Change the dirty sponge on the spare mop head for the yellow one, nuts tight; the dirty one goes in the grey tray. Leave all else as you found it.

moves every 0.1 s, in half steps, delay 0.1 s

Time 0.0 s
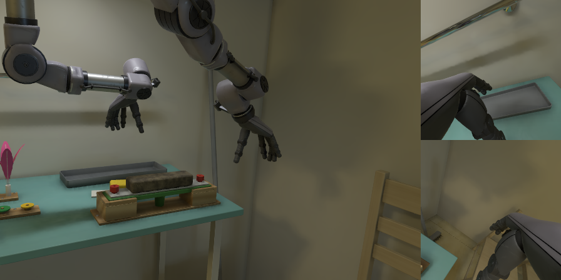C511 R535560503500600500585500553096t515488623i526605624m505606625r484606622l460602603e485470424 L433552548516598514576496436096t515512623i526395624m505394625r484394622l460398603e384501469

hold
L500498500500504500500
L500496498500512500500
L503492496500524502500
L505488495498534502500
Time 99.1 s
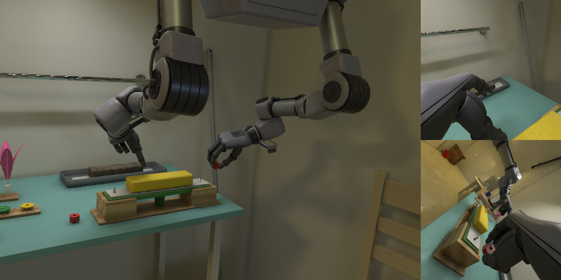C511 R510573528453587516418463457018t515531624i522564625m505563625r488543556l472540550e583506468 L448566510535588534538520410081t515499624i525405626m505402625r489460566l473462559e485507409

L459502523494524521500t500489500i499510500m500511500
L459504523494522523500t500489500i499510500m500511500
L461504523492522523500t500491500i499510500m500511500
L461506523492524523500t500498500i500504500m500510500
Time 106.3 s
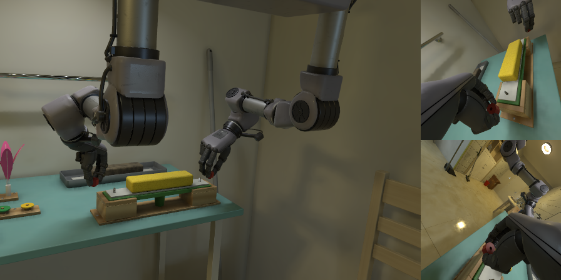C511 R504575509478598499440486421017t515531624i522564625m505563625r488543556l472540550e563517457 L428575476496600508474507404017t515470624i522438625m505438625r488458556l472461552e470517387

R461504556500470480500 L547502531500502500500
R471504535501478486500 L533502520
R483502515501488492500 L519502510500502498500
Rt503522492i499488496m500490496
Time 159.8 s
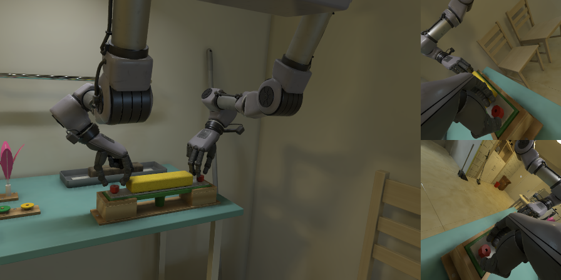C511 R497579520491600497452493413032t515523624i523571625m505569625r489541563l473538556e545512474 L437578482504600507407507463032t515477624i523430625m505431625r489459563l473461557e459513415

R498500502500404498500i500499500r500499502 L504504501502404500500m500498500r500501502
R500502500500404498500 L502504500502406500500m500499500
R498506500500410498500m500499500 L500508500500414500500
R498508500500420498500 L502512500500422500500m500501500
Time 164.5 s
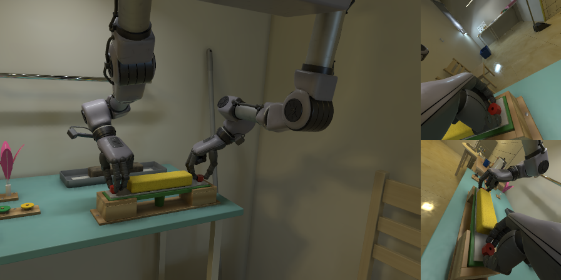C511 R497582519492600505401493490023t512528624i522566625m505567626r488543556l472540551e557517452 L437582482509600499429507570023t517473624i522433626m505437625r488457556l472460551e455497446

Rt503496500i501506500r500499505l500499505 Lt498505500m500492500r500503506l500501505
Ri500502500m500501500r500499505l500499505 Lt499501500i500499500m500497500r500502506l500501505
Rr500499505l500499504 Lr500500505l500501504
Rr500498504l500499503 L500498500500498500500i500501500r500500503l500501503
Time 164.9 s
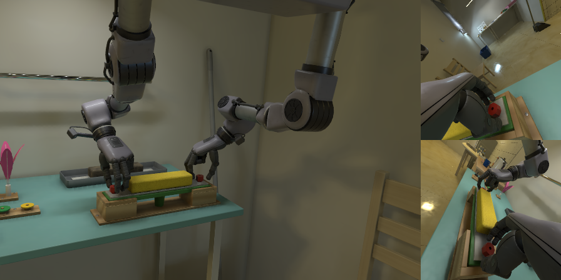C511 R497582520492600505401493490036t514522624i523572625m505572625r488542561l473539556e557517452 L437582482509600499429507570037t516479624i523427626m505427625r489460562l473461556e455497446

R500494500r500499503l500499502 L500490500500490500500r500500502
R500488500i500501501 L498480500500478500500t499500500
R500480500l500500501 L498478498500466500500
R500474498i500499500 L500484498500458500500
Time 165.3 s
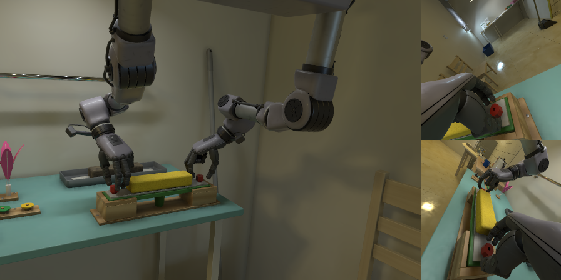C511 R497581520492600505401493490036t515522624i523573625m505572625r489540566l473537559e557517451 L437580483509600500423507564035t515478624i523428626m505428625r489460566l473462559e456499443

R502470498 L502488498500456500500
R507466497502502500500 L500488498500456500500
R518464493507502503500 L500488500500454498500
R529470489511504506500 L500490498500454498500
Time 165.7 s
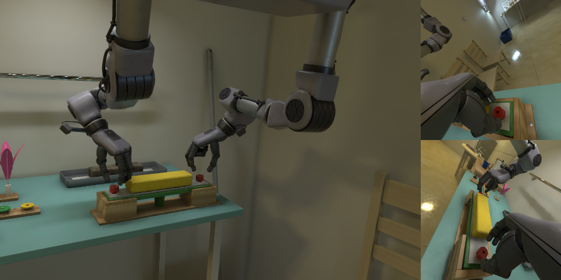C511 R498574519492600506401493491035t515522624i523572625m505572625r489540566l473538560e558517449 L437576482508600502407506536035t515478624i523428626m505428625r489460566l473462559e457505434

R535472488513504509500 L501488494502454498500
R539474487513504509500 L501486492502456498500
R539476485513504507500 L500486488504456499500
R538476485513504507500 L497484483506456501500
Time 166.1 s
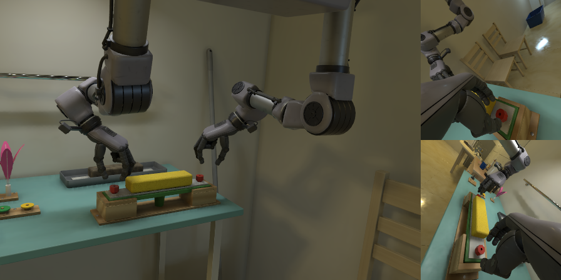C511 R505567517487598515401488493035t515522624i523572625m505572625r489540566l473538560e567517442 L437573482507600506400507502035t515478624i523428626m505428625r489460566l473462559e458511423

R538476485513504509500 L495478471512458502500
R539474487515506509500 L496474458518458501500
R539476487515506509500 L495472450520460502500
R539476485515504509500 L494468446520460502500
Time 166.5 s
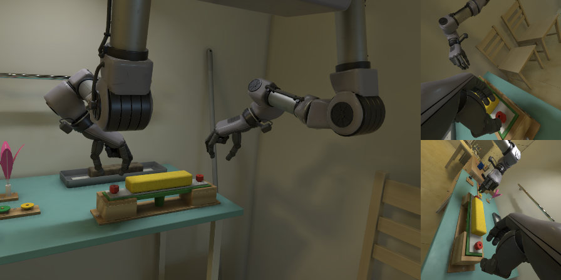C511 R513562515482595525402483495035t515522624i523572625m505572625r489540566l473538560e580514434 L436569476503599516404507471035t515478624i523428626m505428625r489460566l473462559e461516404

R539476485515504507500 L496468448522460502500
R537476487513504507500 L495470450522460502500
R535476486513504509500 L494470448522460502500
R537476487513504507500 L495470450522460502500
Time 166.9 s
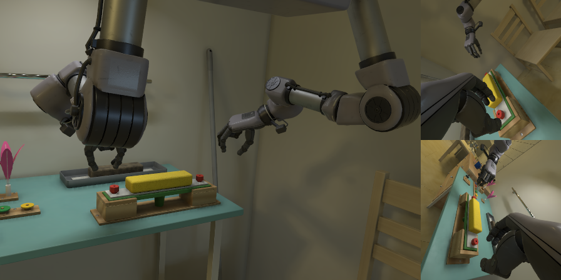C511 R521556512478591536403478496035t515522624i523572625m505572625r489540566l473538560e594509428 L435561465494595530417512445035t515478624i523428626m505428625r489460566l473462559e463516376

R535478486513504507500 L496470448522462504500
R530480490513504507500 L494470448522460504500
R524484492509504506500 L493472450522460504500
R520488494507504503500 L494474454520462504500
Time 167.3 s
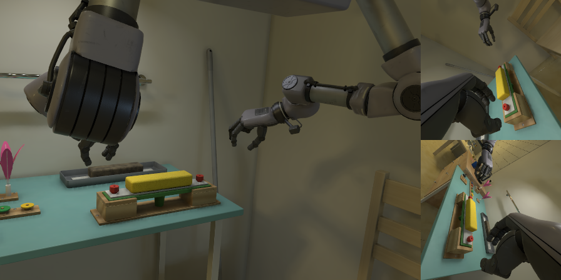C511 R528551509474586545404473497035t515522624i523572625m505572625r489540566l473538560e608501425 L434554455482589541437521426035t515478624i523428626m505428625r489460566l473462559e466507350

R515490497506502503500 L495476460516468503500
R509494496504500503500 L497484471511478504500
R504496499 L496492487507488503500
hold
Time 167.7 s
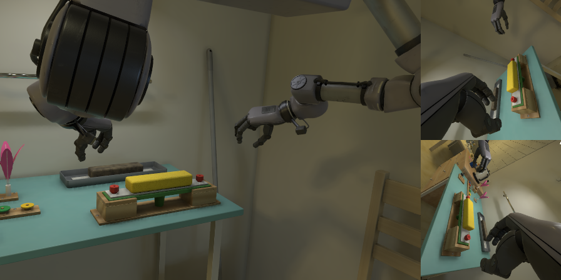C511 R532549508473583549405470497035t515522624i523572625m505572625r489540566l473538560e614496424 L433548447470584546455530416035t515478624i523428626m505428625r489460566l473462559e472497336

hold
L500500500
hold
hold
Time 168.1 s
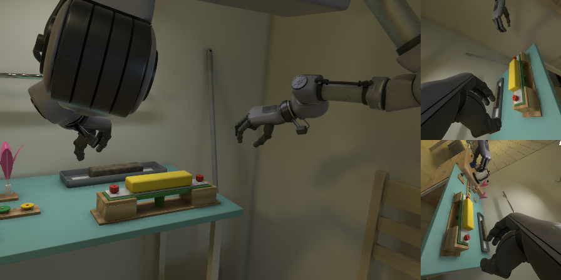C511 R532548508472583549405470497035t515522624i523572625m505572625r489540566l473538560e614496424 L432548446469583546456531416035t515478624i523428626m505428625r489460566l473462559e473497335

hold
hold
hold
hold
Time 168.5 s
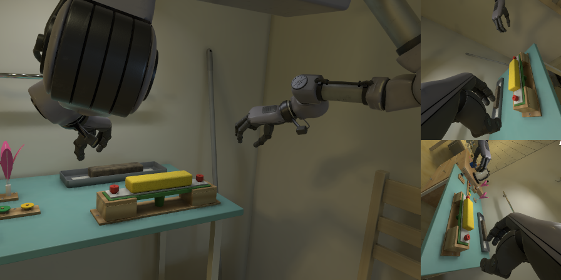C511 R532548508472583549405470497035t515522624i523572625m505572625r489540566l473538560e614496424 L432548446469583546456530416035t515478624i523428626m505428625r489460566l473462559e473497335

hold
hold
hold
hold
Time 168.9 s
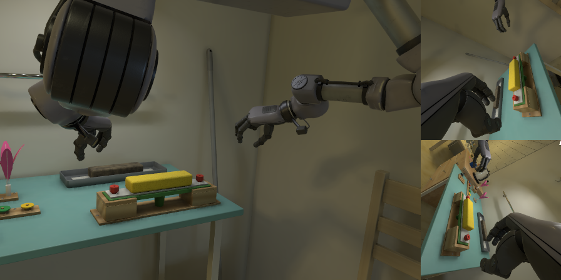C511 R532548508472583549405470497035t515522624i523572625m505572625r489540566l473538560e614496424 L432548446469583546456530416035t515478624i523428626m505428625r489460566l473462559e473497335

done
